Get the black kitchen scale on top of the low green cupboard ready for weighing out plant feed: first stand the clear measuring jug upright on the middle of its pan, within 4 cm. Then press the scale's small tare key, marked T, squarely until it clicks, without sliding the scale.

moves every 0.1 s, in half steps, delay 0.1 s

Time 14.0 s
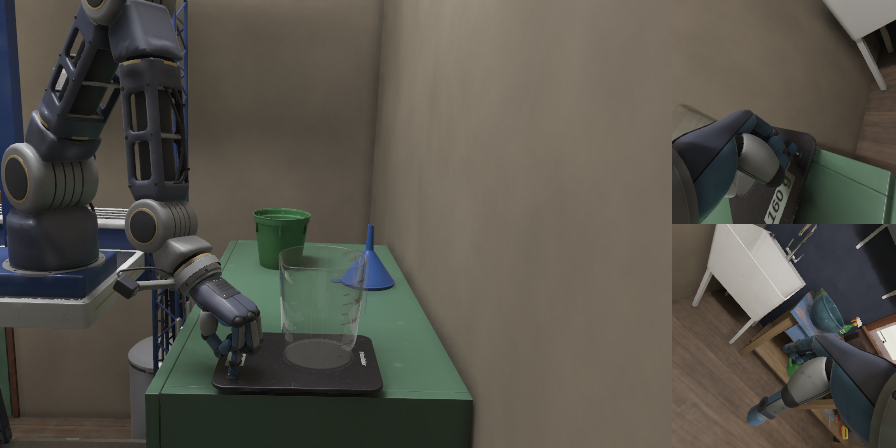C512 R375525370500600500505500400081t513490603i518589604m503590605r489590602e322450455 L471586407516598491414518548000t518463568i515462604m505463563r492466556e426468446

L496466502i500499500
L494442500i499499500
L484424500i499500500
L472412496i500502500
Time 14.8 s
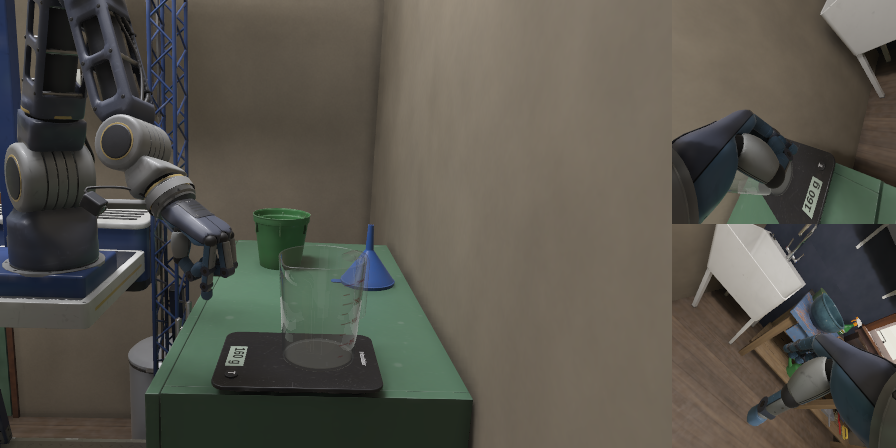C512 R375525370500600500505500400081t513490603i518589604m503590605r489590602e322450455 L461558406515598491414518548000t518463568i515461604m505463563r492466556e401453457

L468430494
L474446496i500500501
L482464500
L490480502
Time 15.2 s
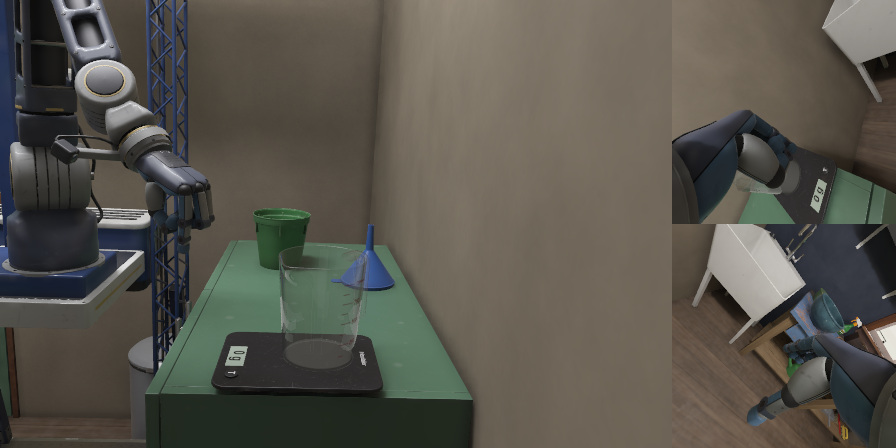C512 R375525370500600500505500400081t513490603i518589604m503590605r489590602e322450455 L455545404515598491414518548000t518463568i515459605m505463563r492466556e388448468

hold
Li500499500
hold
hold
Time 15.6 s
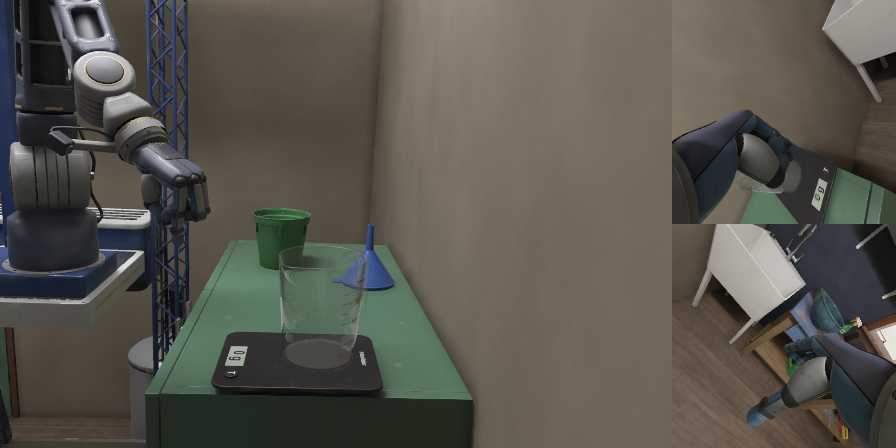C512 R375525370500600500505500400081t513490603i518589604m503590605r489590602e322450455 L454543404515598491414517548000t518463568i515462604m505463563r492466556e386448470

hold
Li500499500
hold
Li500499500
